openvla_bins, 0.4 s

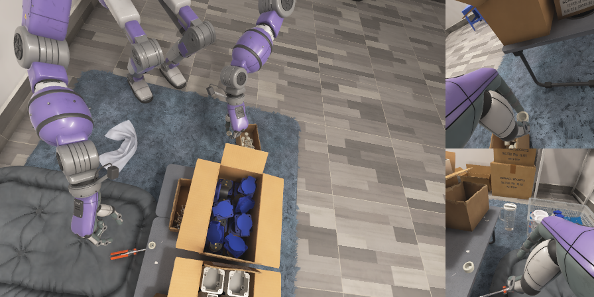R -291 218 592, 28 58 77, -34 81 -48, 20, tips 15 22 124, 15 71 126, 7 43 74, -10 40 66. L 27 -62 866, -22 40 89, -45 -85 27, 6, tips 15 -32 124, 15 -62 125, 7 -44 69, -10 -42 60. Camera 970, 15 -44 -89

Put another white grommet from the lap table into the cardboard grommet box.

151 135 134 125 128 130 52 128 128 128 128 128 128 128 128 128 128 128 128 173 109 185 150 163 151 0 128 128 128 128 128 128 128 128 128 128 128 128
